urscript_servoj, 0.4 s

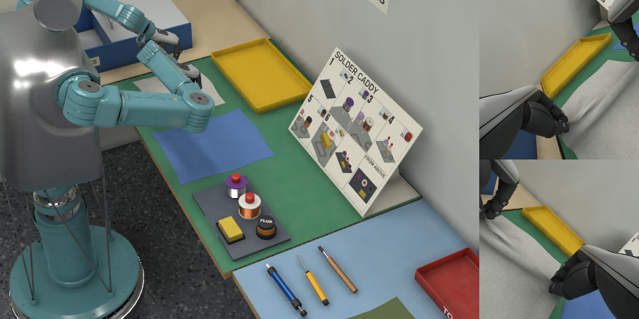R joints 80 13 -87 111 30 -101 94, 476 9 60, 5 0 -100, 100 -6 5, 0, tips 15 38 125, 19 50 126, 4 49 125. L joints 73 56 -76 127 34 -76 71, 496 199 61, 5 -1 -100, -100 6 -5, 0, tips 15 -40 125, 21 -54 127, 4 -55 124. Torso joints 240. Base. Camera -249 -1717 1475, 34 66 -67, 88 -47 0
servoj([1.3931, 0.2227, -1.5177, 1.9404, 0.5310, -1.7600, 1.6461]) # right
rq_move(255) # right
set_thumb([0.015, 0.038, 0.125]) # right
set_index([0.019, 0.050, 0.126]) # right
set_middle([0.004, 0.049, 0.125]) # right
servoj([1.2658, 0.9691, -1.3347, 2.2230, 0.5981, -1.3265, 1.2306]) # left
rq_move(255) # left
set_thumb([0.015, -0.040, 0.125]) # left
set_index([0.021, -0.054, 0.127]) # left
set_middle([0.004, -0.055, 0.124]) # left
set_torso([0.240])
set_base([0.000, 0.000, 0.0000])

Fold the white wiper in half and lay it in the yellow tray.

servoj([1.3940, 0.2229, -1.5171, 1.9415, 0.5317, -1.7611, 1.6461]) # right
set_thumb([0.016, 0.055, 0.119]) # right
set_index([0.019, 0.038, 0.120]) # right
set_middle([0.005, 0.044, 0.122]) # right
servoj([1.2907, 0.9903, -1.3571, 2.2649, 0.6309, -1.3498, 1.2480]) # left
set_thumb([0.016, -0.044, 0.123]) # left
set_index([0.021, -0.052, 0.126]) # left
set_middle([0.004, -0.062, 0.125]) # left
